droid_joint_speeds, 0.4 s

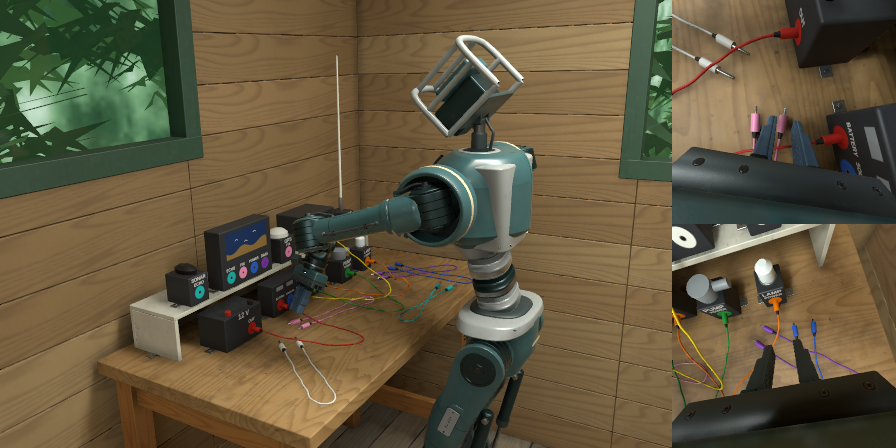R joints 60 87 -75 119 62 -53 41, 444 -397 980, 50 0 -86, 0 -100 0, 27. L joints 74 12 -103 74 58 -92 137, 517 123 868, 18 46 -87, 93 -36 0, 21. Torso joints 465. Base. Camera -493 1423 1559, 53 -80 -26, -84 -55 -3

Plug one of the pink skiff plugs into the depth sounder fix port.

[0.00, 0.00, 0.00, 0.00, 0.00, 0.00, 0.00, 0.76, -0.13, -0.07, -0.03, -0.19, -0.08, 0.10, 0.00, 0.81, 0.000, 0.000, 0.000, 0.000]
